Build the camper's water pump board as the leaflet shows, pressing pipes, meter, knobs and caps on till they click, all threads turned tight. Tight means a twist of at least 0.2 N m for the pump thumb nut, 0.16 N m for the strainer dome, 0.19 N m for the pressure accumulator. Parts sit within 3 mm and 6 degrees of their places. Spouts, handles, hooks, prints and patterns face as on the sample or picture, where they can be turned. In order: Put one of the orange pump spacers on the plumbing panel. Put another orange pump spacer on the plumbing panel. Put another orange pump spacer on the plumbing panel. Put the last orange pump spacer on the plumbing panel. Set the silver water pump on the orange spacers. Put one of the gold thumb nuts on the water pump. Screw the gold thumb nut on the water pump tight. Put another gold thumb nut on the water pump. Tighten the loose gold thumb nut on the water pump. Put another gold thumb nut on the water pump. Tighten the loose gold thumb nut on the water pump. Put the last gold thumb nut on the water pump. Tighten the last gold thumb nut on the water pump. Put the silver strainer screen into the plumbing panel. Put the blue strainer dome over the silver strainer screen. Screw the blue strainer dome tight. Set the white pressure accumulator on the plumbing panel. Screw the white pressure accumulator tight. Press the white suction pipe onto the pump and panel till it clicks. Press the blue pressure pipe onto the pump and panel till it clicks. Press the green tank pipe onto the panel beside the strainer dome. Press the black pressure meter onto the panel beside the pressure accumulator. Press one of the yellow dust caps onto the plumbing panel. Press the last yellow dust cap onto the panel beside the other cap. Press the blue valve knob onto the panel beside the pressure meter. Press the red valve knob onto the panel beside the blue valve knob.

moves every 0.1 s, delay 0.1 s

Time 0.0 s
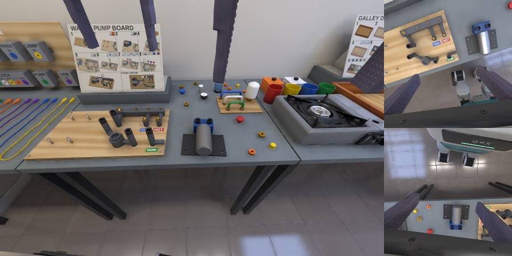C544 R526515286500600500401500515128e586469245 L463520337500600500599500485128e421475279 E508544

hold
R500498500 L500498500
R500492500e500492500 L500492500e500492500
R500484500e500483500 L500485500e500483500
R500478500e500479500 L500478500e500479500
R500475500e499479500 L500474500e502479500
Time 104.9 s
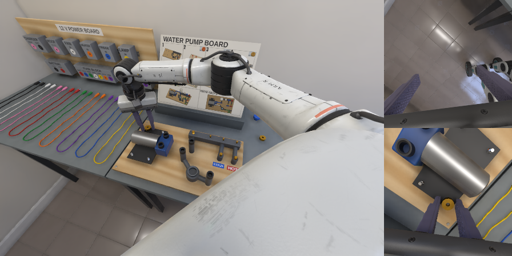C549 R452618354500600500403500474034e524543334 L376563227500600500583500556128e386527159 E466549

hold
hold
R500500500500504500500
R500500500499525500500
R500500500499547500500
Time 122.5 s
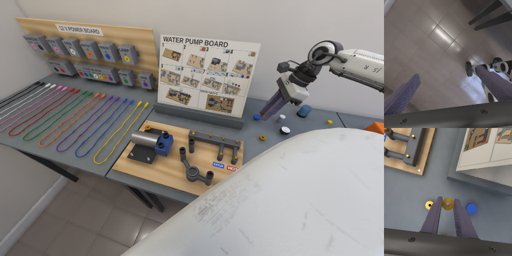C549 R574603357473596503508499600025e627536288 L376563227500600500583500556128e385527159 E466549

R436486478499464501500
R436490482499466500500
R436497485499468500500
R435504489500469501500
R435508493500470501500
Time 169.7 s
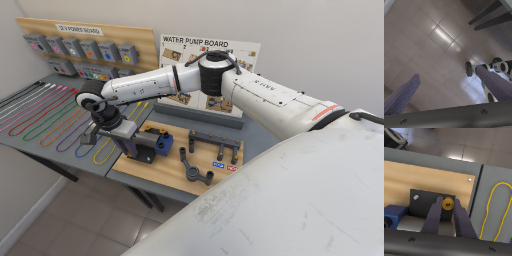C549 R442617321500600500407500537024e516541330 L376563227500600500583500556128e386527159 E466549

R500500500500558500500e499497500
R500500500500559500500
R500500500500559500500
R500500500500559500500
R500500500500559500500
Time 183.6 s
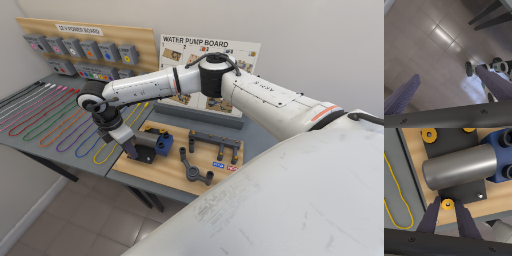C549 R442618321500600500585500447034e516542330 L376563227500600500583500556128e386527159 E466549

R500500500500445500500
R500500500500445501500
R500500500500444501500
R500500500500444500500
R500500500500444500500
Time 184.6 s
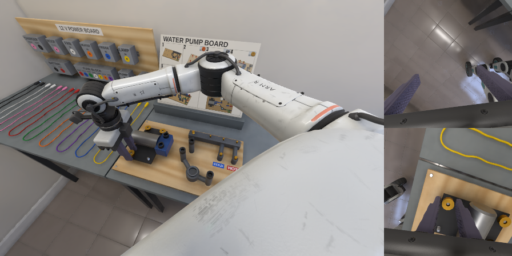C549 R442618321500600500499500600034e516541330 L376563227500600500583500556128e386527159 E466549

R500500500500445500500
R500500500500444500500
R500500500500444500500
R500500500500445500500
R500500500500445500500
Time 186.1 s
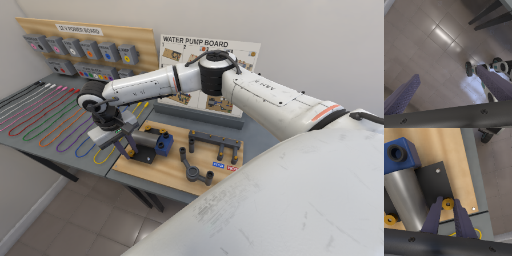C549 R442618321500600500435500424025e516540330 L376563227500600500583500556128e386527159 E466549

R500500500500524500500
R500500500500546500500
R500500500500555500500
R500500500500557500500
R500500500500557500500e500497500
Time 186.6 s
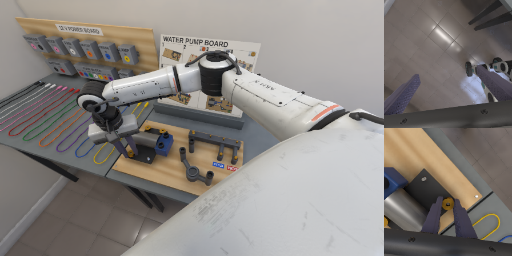C549 R442618321500600500404500473024e516541330 L376563227500600500583500556128e386527159 E466549

R500500500500557500500
R500500500500557500500
R500500500500557500500
R500501500499558500500
R500501500499558500500
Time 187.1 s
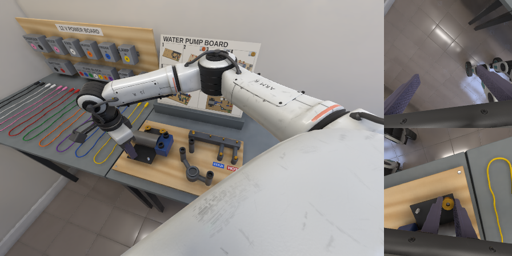C549 R442618321500600500432500573024e516540330 L376563227500600500583500556128e386527159 E466549

R500501500500557500500
R500501500500557500500
R500501500500557500500
R500501500500557500500
R500501500500557500500
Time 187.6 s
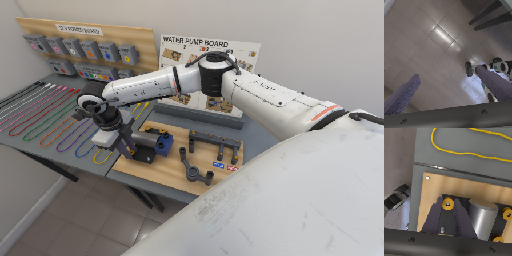C549 R442618321500600500534500594024e516541330 L376563227500600500583500556128e386527159 E466549

R500501500500557500500
R500501500500558500500
R500501500500558500500
R500501500500557500500
R500501500500556500500e500498500
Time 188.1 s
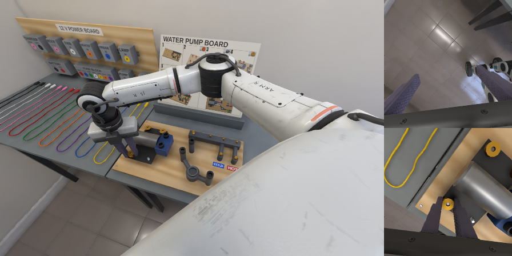C549 R442618321500600500599500511024e516542330 L376563227500600500583500556128e386527159 E466549

R500501500500550500500
R500501500500541500500
R500501500500524500500
R500501500500509500500
hold
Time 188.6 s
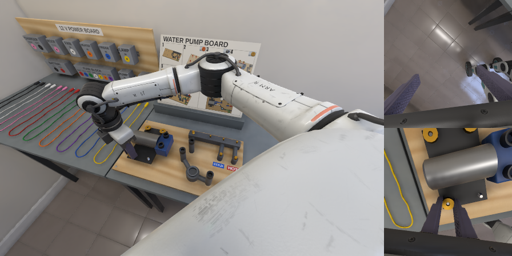C549 R442618321500600500578500438024e516542330 L376563227500600500583500556128e386527159 E466549

hold
R501501501500503500510
hold
hold
hold
R499499500
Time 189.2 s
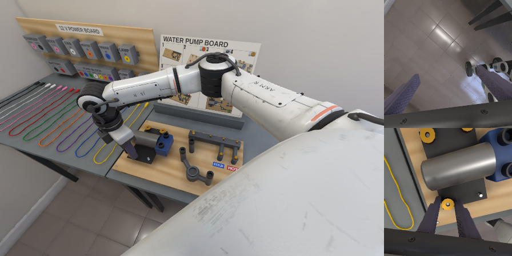C549 R442619321500600500577500436034e516542330 L376563227500600500583500556128e386527159 E466549

hold
R499495499
R500487500
R500476500
R500467500
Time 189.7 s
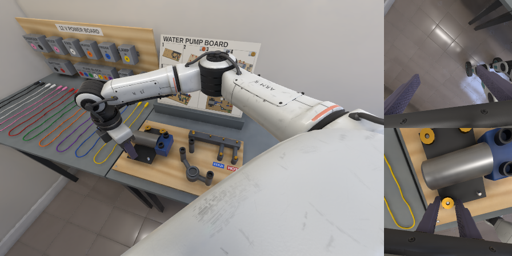C549 R442616321500600500576500435034e516540330 L376563227500600500583500556128e386527159 E466549

R500467500
R500473500
R500483500
R500493500
hold
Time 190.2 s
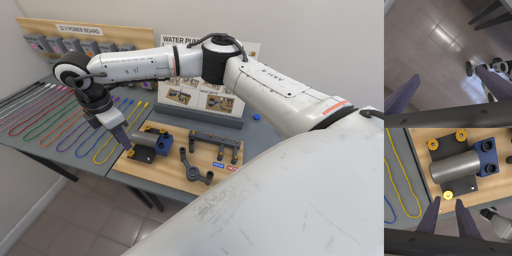C549 R442601321500600501576501435034e517533331 L376563227500600500583500556128e386527159 E466549

hold
B499500499
B500500491
B500500476
L500500502 B500500459
R501500502 B500500446
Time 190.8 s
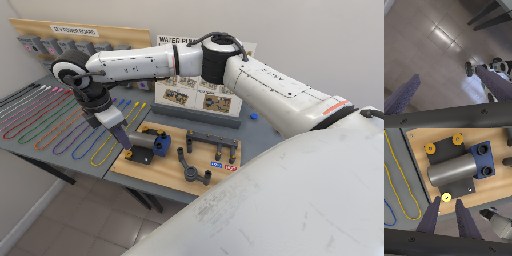C549 R442600321500600501576500435034e517533331 L376563227500600500583500556128e386527160 E466549

R502500501 B501500438
B501500436
L500500501 B500500438
B500500446
B500500458
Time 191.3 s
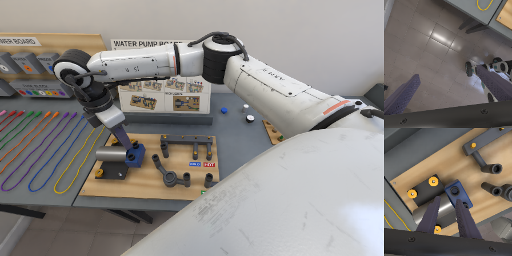C549 R443601321500600500576500435034e517533331 L376563227500600500583500556128e386527159 E466549

L500500499 B500500474
R499500499 L499501498
hold
R499500499 L500500498
hold
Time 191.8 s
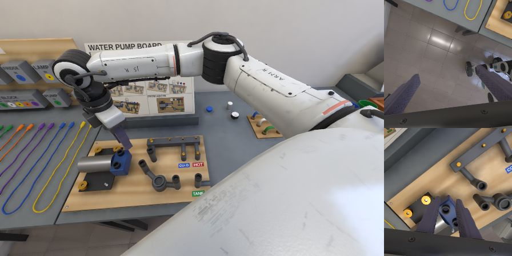C549 R442600321500600500576500435034e517533331 L375563227500600500583500556128e386527159 E466549

hold
hold
R502500501500500500514
R513498504500497500500
R527496508499494501500
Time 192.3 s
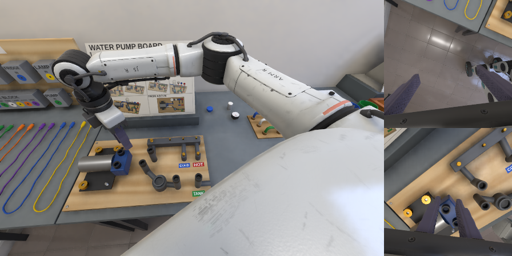C549 R443601321500600500576500435034e517533331 L376563227500600500583500556128e386527159 E466549

R543494513498491502500
R557494516497488501500
R563496516497486501500
R565499514497486501500
R566502511497486500500
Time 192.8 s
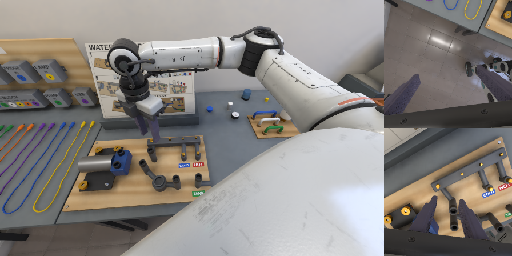C549 R468598328497600497587501451048e544533340 L376563227500600500583500556128e386527159 E466549

R566503509497485500500
R566504507497485500500
R567504505496485500500
R567505503496485499500
R567506501497486499500
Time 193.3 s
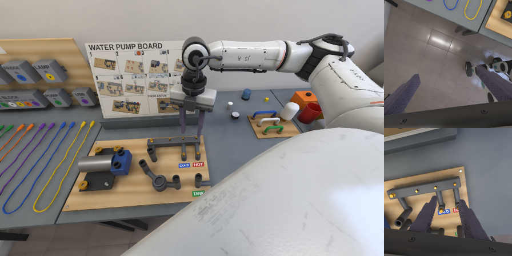C549 R504599333497599491597501477048e582536335 L376563227500600500583500556128e386527159 E466549

R567507498497486499500
R566507495497485499500
R566507493496485499500
R566507491496486499500
R566508489497486499500
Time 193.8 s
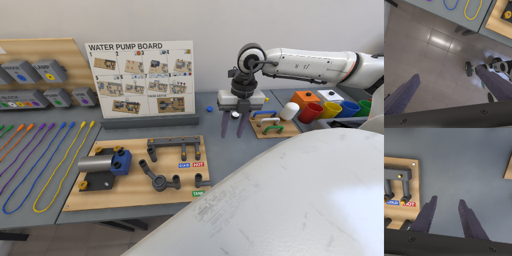C549 R541603331500599484600500504048e611536315 L376563227500600500583500556128e386527159 E466549

R565510488497485499500e531497451
R565510485497485499500e525498450
R564510483497486498500e521495449
R563511481497486498500e516493450
R563512479497486498500e510493453
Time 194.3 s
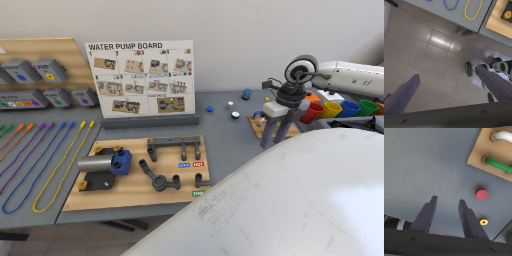C549 R578608324506598480595501531048e628533286 L376562227500600500583500556128e386527159 E466549

R562513478497486498500e507492454
R559513477498486498500e503491457
R547510481498489498500e501491468
R532507486499492498500e499494480
R517503494
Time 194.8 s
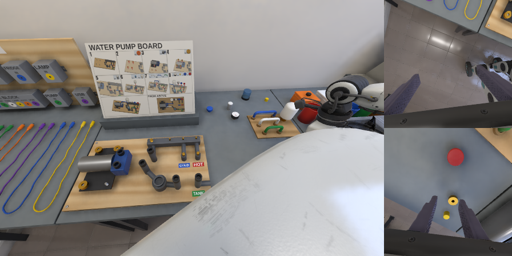C549 R610615312514596477585501553048e631529262 L376563227500600500583500556128e385527159 E466549

hold
R500500500
hold
hold
hold
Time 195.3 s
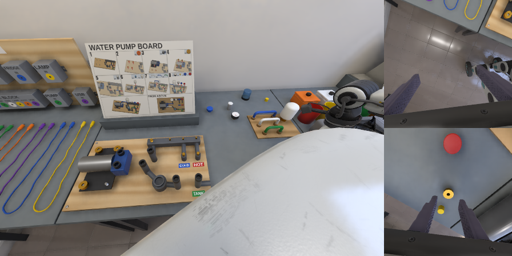C549 R614616310516596478583500556048e631528259 L376563227500600500583500556128e386527159 E466549

R500500501
R499500501
R499500501
hold
hold
R500509499
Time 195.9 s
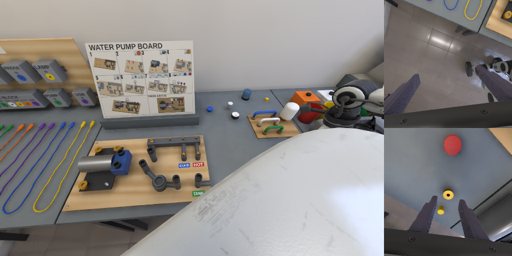C549 R614616310516596478583500556048e631528259 L376563227500600500583500556128e386527159 E466549

R501518499
R501521500
R500520499e500506507
R500512499500500500500
hold
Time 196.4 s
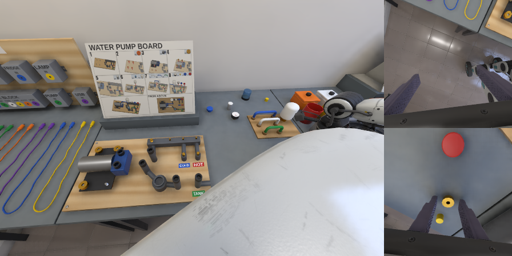C549 R614625309516596477583500556048e631529262 L376563227500600500583500556128e386527159 E466549

hold
R500500500500500500460
R500500500500500500460
R500500500500500500460
R500500500500500500462
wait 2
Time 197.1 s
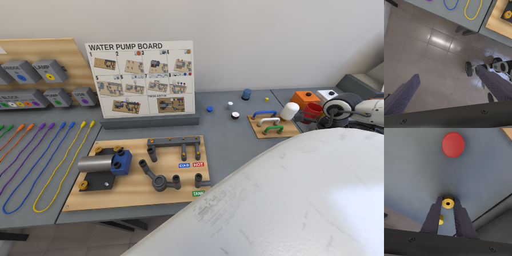C549 R614626310516596477583500556025e631530262 L376563227500600500583500556128e386527159 E466549

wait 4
R496490503500498500500
R490480507500495500500
R478479515499488500500
R465483524499481500500e499505533
R456486530500475500500e495510545
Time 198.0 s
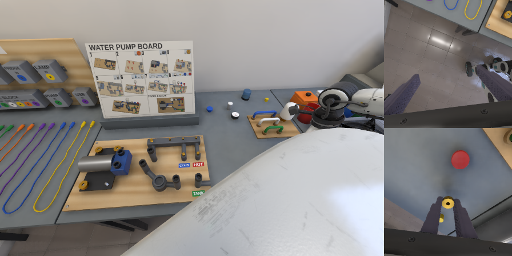C549 R607618315519596479574500567025e631529266 L376563227500600500583500556128e386527159 E466549

R450486532500472500500
R446486531500471500500
R445488529500470501500
R444489526500469501500
R442488524500469501500
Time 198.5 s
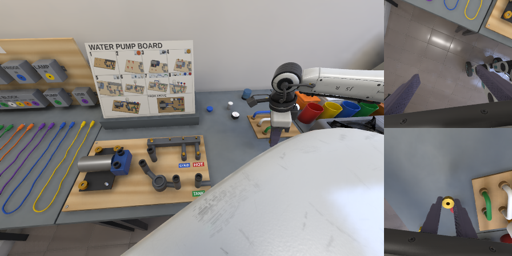C549 R578610331527596492528500596025e625533295 L376562227500600500583500556128e386527159 E466549

R441488522500468500500
R440489519500467500500
R438490515500466501500e458502542
R437490512500465501500e456499537
R437491508500465501500e454498532
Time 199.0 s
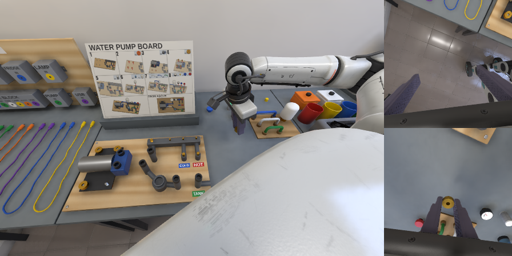C549 R544604342526596509465501593025e604538322 L376563227500600500583500556128e386527159 E466549

R436492503500465501500e453499527
R435491499500464501500e451498523
R436492494500464501500e450498518
R436492490500464501500e452496514
R437492487500464501500
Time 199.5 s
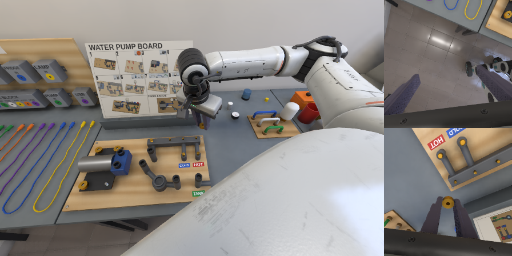C549 R508600342514596524413501549025e576536337 L376563227500600500583500556128e386527159 E466549

R438493482500465501500
R439494478500465501500
R440494474500466501500
R442494470500467501500
R443497467500467501500
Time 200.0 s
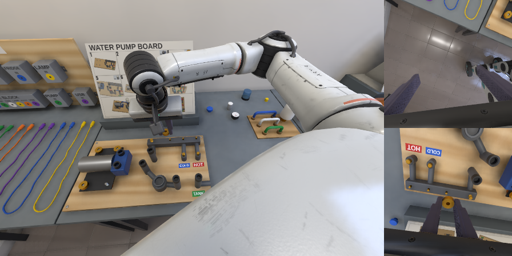C549 R474596330496596527401500484025e549534340 L376563227500600500583500556128e386527159 E466549

R445500465500467501500
R447502462500468500500
R449505459500469500500
R451507457500471501500
R455510457499472501500
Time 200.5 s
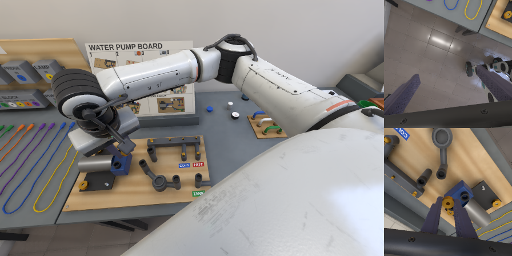C549 R444597308482596520429501430025e524534334 L376563227500600500583500556128e386527159 E466549

R463517463499476501500
R472524471500483501500
R484528483500490501500
R495527494
R500516500
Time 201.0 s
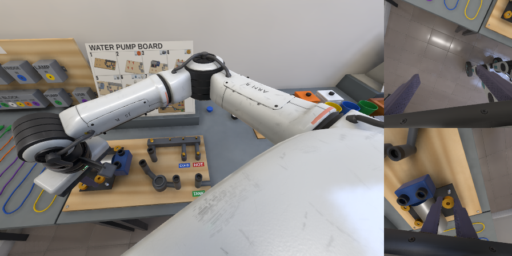C549 R428609293476596512456500410025e508540325 L376563227500600500583500556128e386527159 E466549

R501505501
hold
hold
hold
R500506500
R499512500
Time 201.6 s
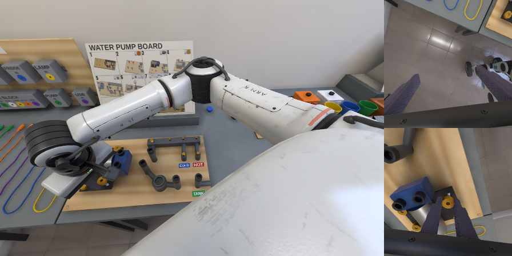C549 R428611293475596512456500410025e508542325 L376563227500600500583500556128e386527159 E466549

R499513500
R500511500
R500506500
hold
hold
R500501500500500500512
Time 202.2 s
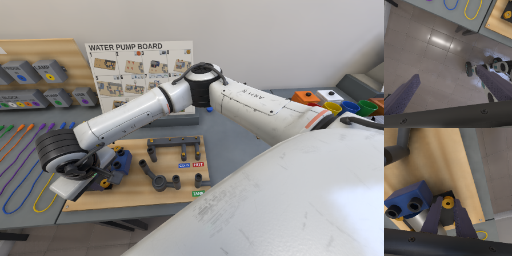C549 R428617293475596512456500410025e508545325 L376563227500600500583500556128e386527159 E466549

hold
hold
hold
hold
R500500500
R500500500498500496500
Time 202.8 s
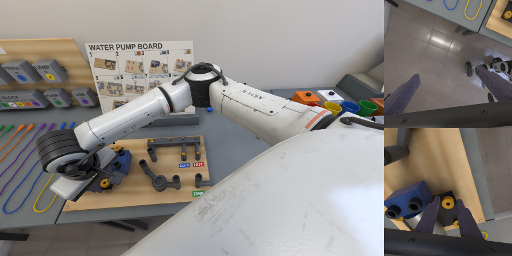C549 R428617293475596512456500410037e508545325 L376563227500600500583500556128e386527159 E466549

R501498500495500489500
R501498499493493485500
R501501498493482484500
R501502499496474487500
R501501500499471494500
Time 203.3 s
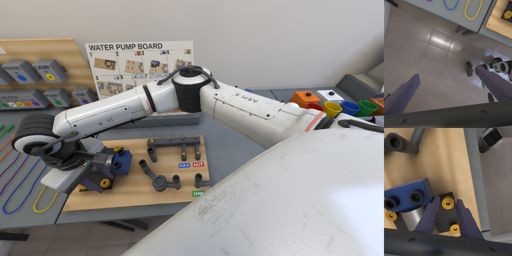C549 R429617292497600500473500404037e502544320 L376563227500600500583500556128e386527159 E466549

R500501500500478499463
R500500501500490501500
hold
R500500500
hold
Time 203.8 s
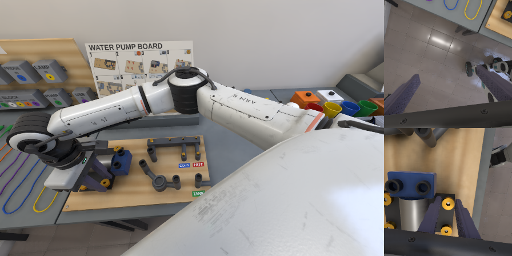C549 R429617292500600499499499400026e500544318 L376563227500600500583500556128e386527159 E466549

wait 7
R500502499
R500503499500504500500
R500503499500525500500
R500503499500547499500
R500503499500556499500
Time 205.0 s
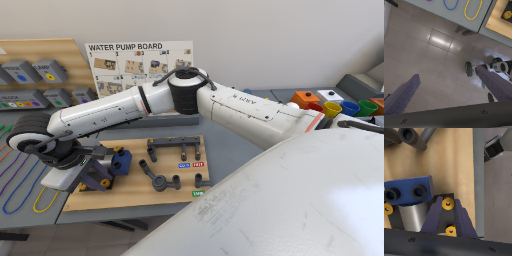C549 R429617292500600500472500404025e500544318 L376563227500600500583500556128e385527159 E466549

R500503499500558500500
R500503499500559500500
R500503499500559500500
R500503499500559500500e500508499
R500503499500559500500
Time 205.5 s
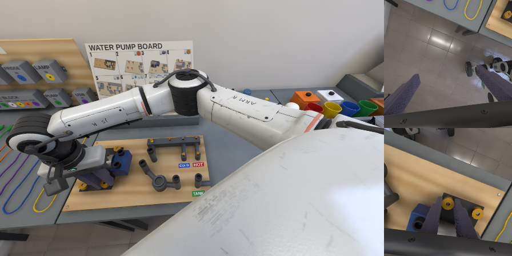C549 R429617293500600500402500482025e500545318 L376563227500600500583500556128e385527159 E466549

R500503499500559500500
R500503499499559500500
R499503499499560500500
R499503499500560500500
R499503499500559500500
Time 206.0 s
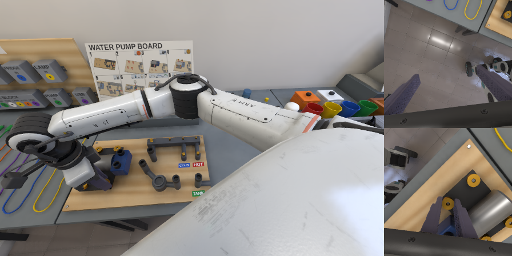C549 R429617293500600500442500581025e500547317 L376563227500600500583500556128e385527159 E466549

R499503499500559500500
R499503499500559500500
R499503499500559500500e501509498
R499503500500559500500
R499503500500559500500
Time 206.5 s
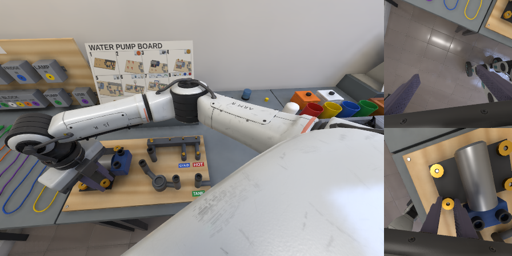C549 R429617292500600500548500588025e500550317 L376563227500600500583500556128e385527159 E466549

R499503500500559500500
R499503500500559500500
R499503500500559500500
R499503500500559500500e501513496
R500503500500559500500
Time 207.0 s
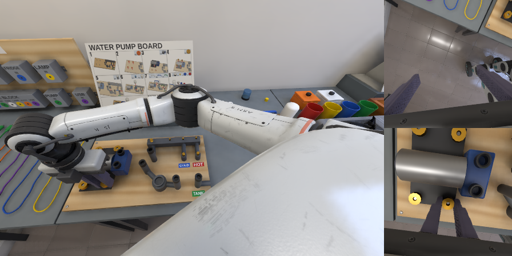C549 R429617292500600500600500495025e500553316 L376563227500600500583500556128e385527159 E466549

R500503500500557500500
R500503500500547500500
R500503500500534500510
R500503500500519500508
hold
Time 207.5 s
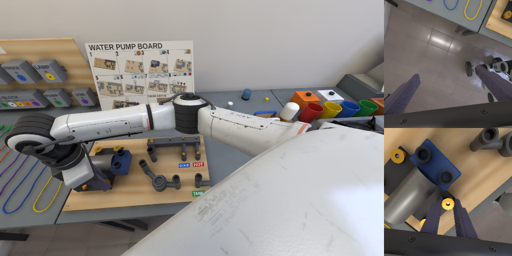C549 R429617292500600500563500422025e500558314 L376563227500600500583500556128e386527159 E466549

hold
hold
hold
hold
hold
R500500500500475500500
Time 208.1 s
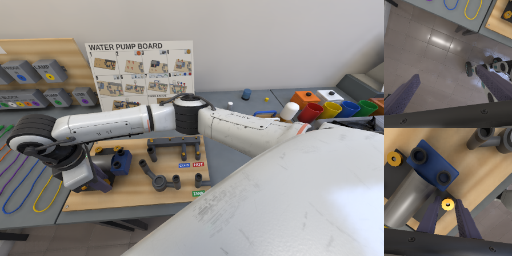C549 R429618292500600500561500421033e501558314 L376563227500600500583500556128e386527159 E466549

R500500500500451500500
R500499500500443500500
R500500500500442500500
R500500500500442500500
R500500500500442500500
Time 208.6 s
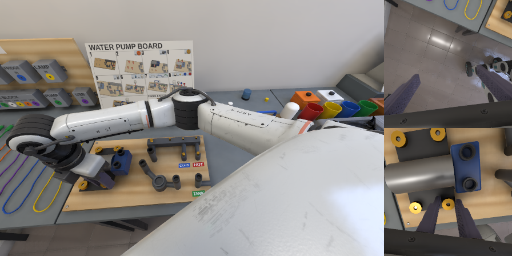C549 R429618292500600500599500490033e500555315 L376563227500600500583500556128e386527159 E466549

R500499500500442500500
R500500500500442500500
R500500500499442500500
R500500500499442500500
R500499500500442500500
